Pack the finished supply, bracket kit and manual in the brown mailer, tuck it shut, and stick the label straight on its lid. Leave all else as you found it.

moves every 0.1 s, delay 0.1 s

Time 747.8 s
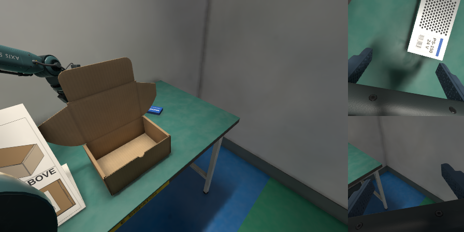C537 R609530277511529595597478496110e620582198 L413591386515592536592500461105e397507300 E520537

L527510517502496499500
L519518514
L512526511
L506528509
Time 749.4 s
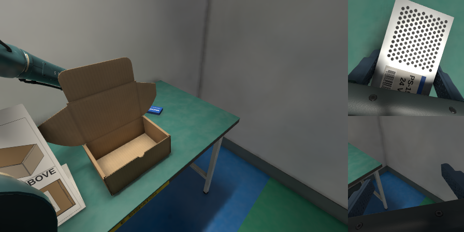C537 R609530277511529595597478496110e620582198 L426609397513591539594500467080e409516315 E520537

L503460494497504495490
L508452493494506492500
L511448493492508490500
L513446492491510488500
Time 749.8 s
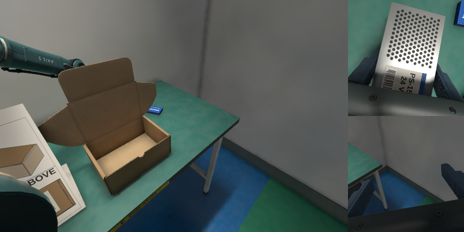C537 R609530277511529595597478496110e620582198 L428591394524592531592490461078e404511309 E520537

L513445490491511488500
L514444487492510488500
L515444485493510489500
L515444482494510489500
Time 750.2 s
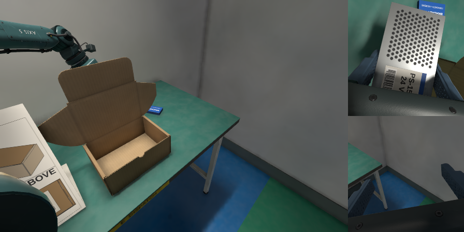C537 R609530277511529595597478496110e620582198 L433571390541590516583472452078e403509307 E520537

L515446480494510490500
L515447477495509491500
L516449475496508492500
L516451471498508493500
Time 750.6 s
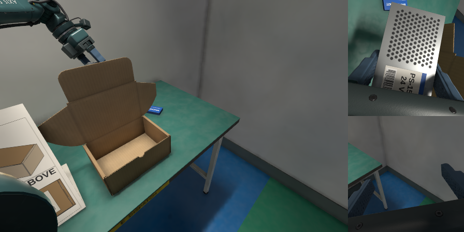C537 R609530277511529595597478496110e620582198 L438549381554584502570456444078e404505305 E520537

L516454468499508495500
L516457464501507496500
L517461461502506497500
L517468458504505499500
